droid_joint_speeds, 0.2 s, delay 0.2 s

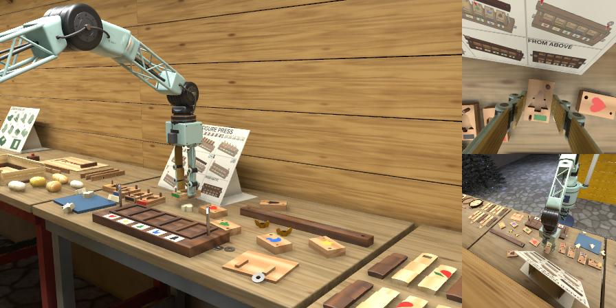R joints -7 63 56 0 61 14, 1057 129 906, 1 0 -100, -11 -99 0, 55. Torso joints 145. Base. Camera -4 -1063 1306, 73 66 -17, 67 -74 -1

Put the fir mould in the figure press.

[0.11, -0.37, 0.80, -0.01, -0.43, -0.22, 0.74, 0.000, 0.000, 0.000, 0.00]
